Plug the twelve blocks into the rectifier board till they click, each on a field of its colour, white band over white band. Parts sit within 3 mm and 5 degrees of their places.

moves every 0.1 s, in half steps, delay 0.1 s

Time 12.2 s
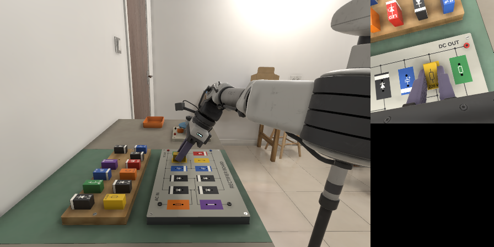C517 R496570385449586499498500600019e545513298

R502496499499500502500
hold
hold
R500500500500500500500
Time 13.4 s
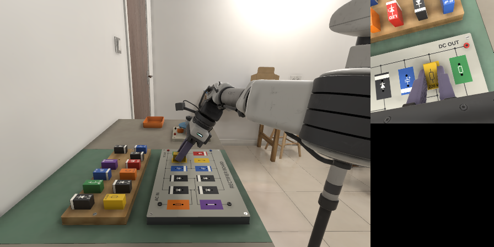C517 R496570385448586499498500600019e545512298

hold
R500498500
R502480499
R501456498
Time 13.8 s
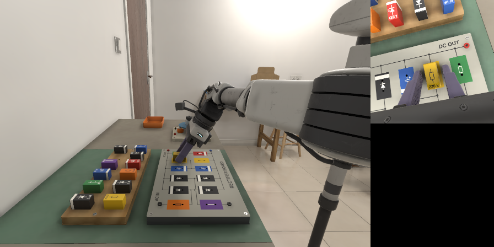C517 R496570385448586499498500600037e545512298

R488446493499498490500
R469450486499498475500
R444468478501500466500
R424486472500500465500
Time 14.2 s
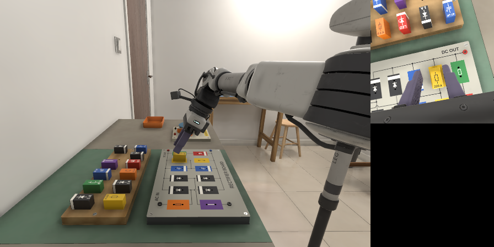C517 R495562384452588498497500600037e546508298

R414500466499500465500
R412504467499500467500
R416506467501500466500
R423510470499498467500
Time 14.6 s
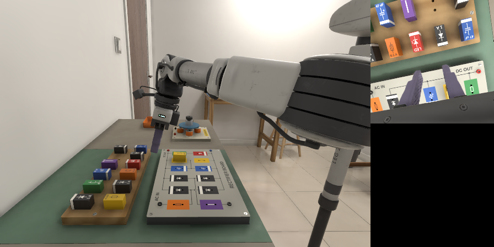C517 R477559377479598499498500600037e541510304

R442518477499498473500
R463522485499500482500
R481518491499500490500
hold
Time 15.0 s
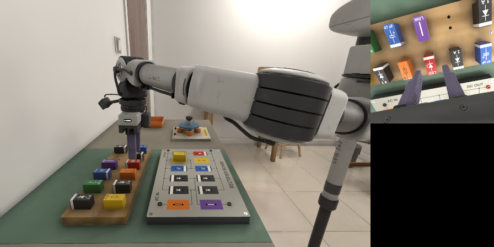C517 R465562372499600500498500600037e533513314

hold
hold
R500520500501500502500
R502538501502500501500
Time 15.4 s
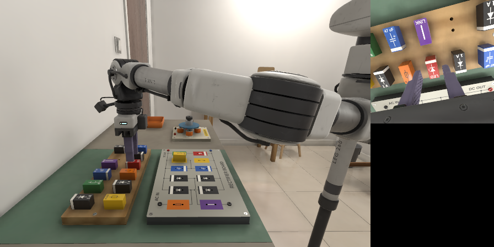C517 R464563372500600500498500600037e532514315

R502542499
R500532500
R500518500
hold
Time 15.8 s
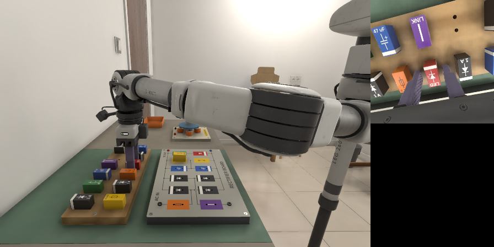C517 R464570372500600501497499600037e532517313

hold
hold
R500500500500500500463
hold
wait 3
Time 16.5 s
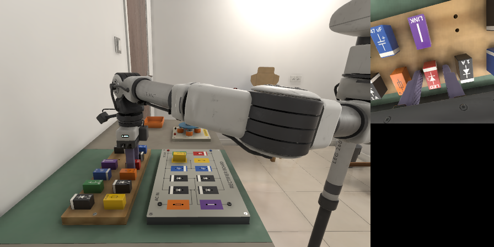C517 R464571372500600501497499600037e532518313

hold
hold
hold
R500488500
R500468500e501492502
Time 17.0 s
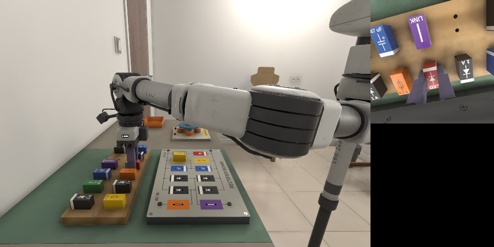C517 R464571372500600501497499600019e532518313

R505450503500510500500
R515444508500526500500
R529450515500548500500
R546464523500568500500
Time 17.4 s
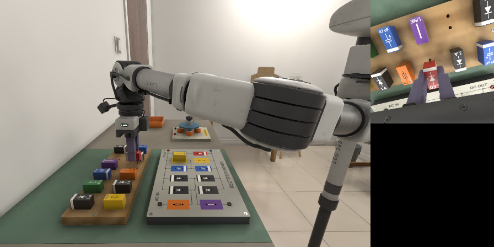C517 R465562372499600501506499600019e533514313

R554480529498586501500
R558492529498600499500
R560498529499606498500
R561500531499608498500
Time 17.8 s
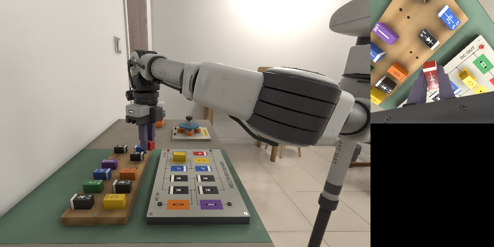C517 R475557378499600500560500580019e535513311

R561500531499608498500e500520494
R561500531499608498500e505498495
R560502529499608498500e507488494
R560498529500608500500e503492497
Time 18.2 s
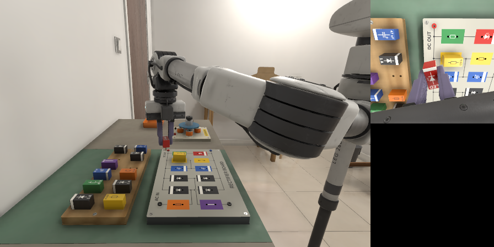C517 R488557384500600501599500516019e535515309

R561500531500610500500e498508501
R561500531499610498500e497500505
R561502531498608499500e499490504
R558504529499608498500e497496505
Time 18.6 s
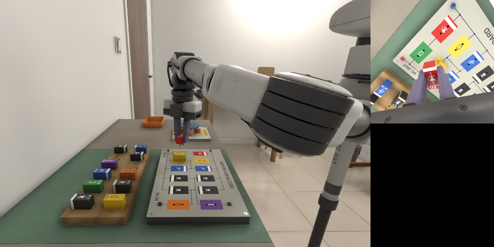C517 R500557390500600500582500442019e536514309

R556514528499600498500
R551526525499588498500
R539536520500568500500
R522540512500544500500
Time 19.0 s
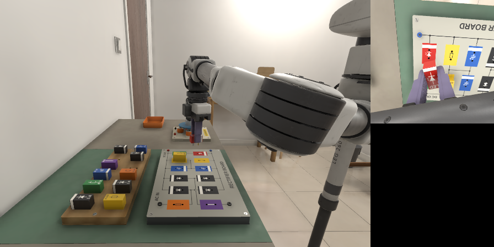C517 R512560396500600500524500403019e535515310

R507530504500524500500
R502516499
hold
hold
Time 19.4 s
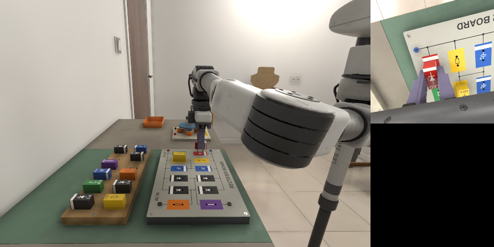C517 R515566398500600500502500400019e534519311

hold
R498504501
R498508501501500498500
R500514500
R500520500
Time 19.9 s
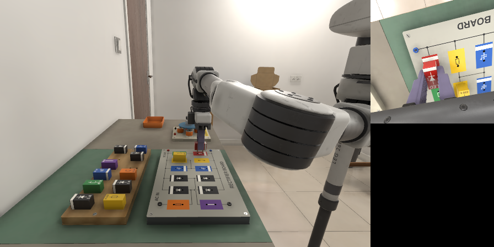C517 R514567398501600500503500400019e534520310

R500526500
R500534500
R500542500
R500550500
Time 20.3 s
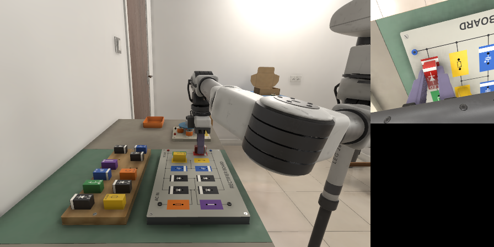C517 R514570398501600501503501400019e534522310

R500546500
R500542500
R500522500
R500500500
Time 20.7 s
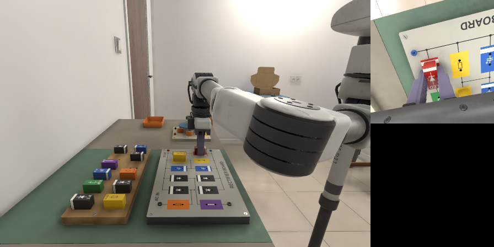C517 R514571398500600501503501400019e533522310

R500496500
hold
hold
R500500500500500500500
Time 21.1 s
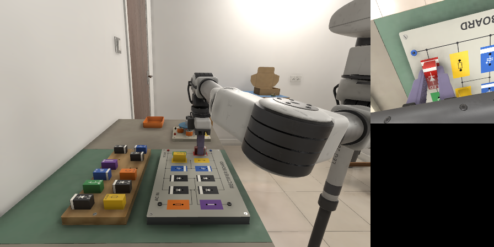C517 R514571398501600501503501400019e534522310

hold
hold
hold
R500500500500500500518
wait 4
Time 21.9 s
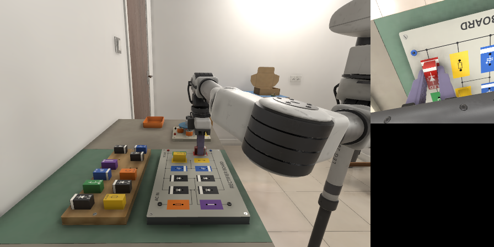C517 R514571398501600501503501400027e534522310

hold
R500498500
R500480500
R498456501
R482444501
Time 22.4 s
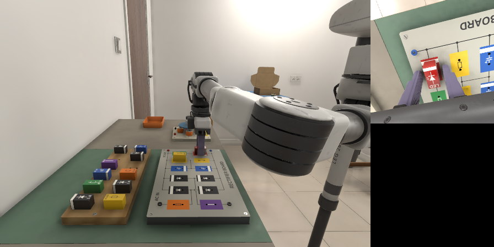C517 R514570398501600501503501400037e534521310

R463448502
R436464501
R415482501
R402496500
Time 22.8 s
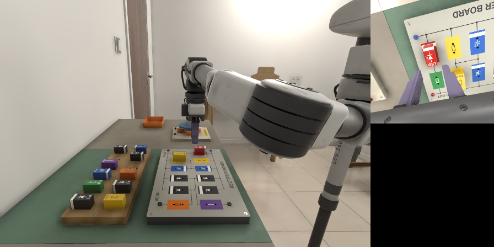C517 R507559398501600501503501400037e533516313

R400500499498500501500
R401502501
R401502501
R401502501
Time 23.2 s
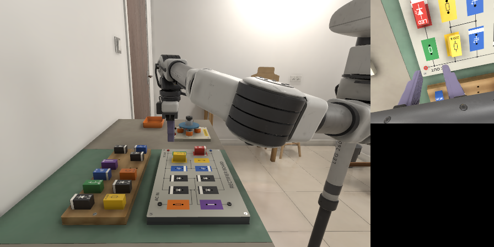C517 R487558398501600500503500400037e529516320

R401502501499500502500
R401500501
R401502501
R404504500
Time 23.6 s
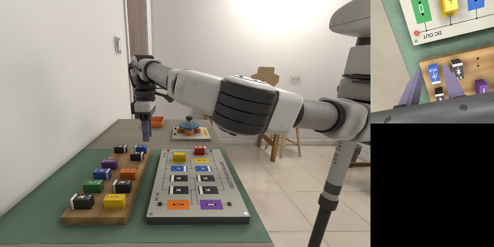C517 R467559398501600500503500400037e524516331

R411508500
R430516501
R452522501499500502500
R475520501
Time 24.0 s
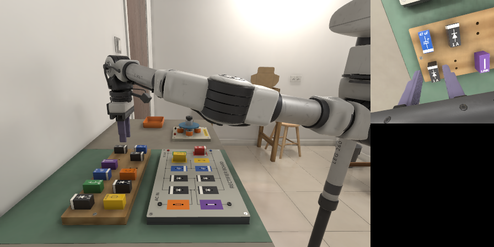C517 R449560398501600501503501400037e521516346

hold
hold
hold
R499520498501500502500
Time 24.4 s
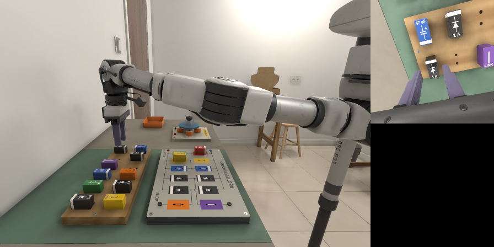C517 R446562398501600500503500400037e520517349

R498540499
R498546499
R500534500
R500518500
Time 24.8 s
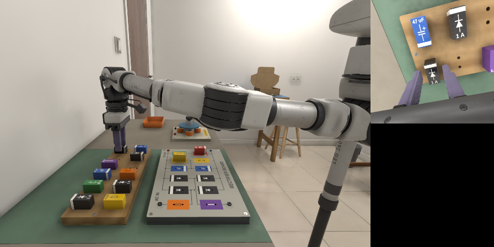C517 R446569398500600500503500400037e520520347

hold
hold
hold
R500500500502500499463
hold
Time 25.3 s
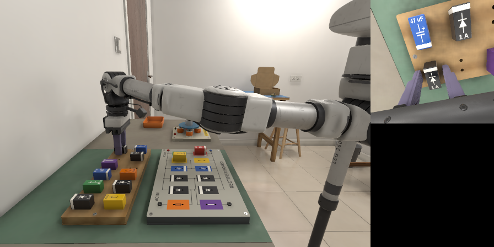C517 R446571398500600500503500400037e520521347

R500500500500500500500
hold
hold
hold
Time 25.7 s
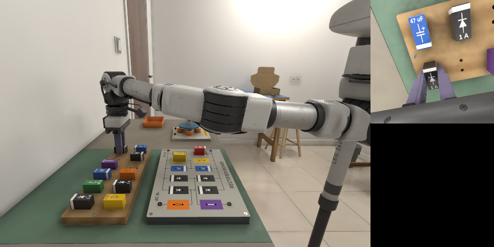C517 R446571398500600501503501400019e520522347

R500496500
R500478500
R501458498500498500500
R512444492500482500500
R525444487500464500500
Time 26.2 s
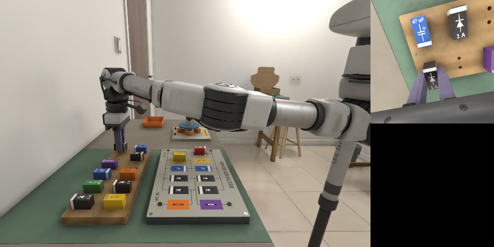C517 R446567397500600501503501400019e520519347

R549456474502440499500
R568472462502422499500
R580488453502406499500e528498399
R585496454501396498500
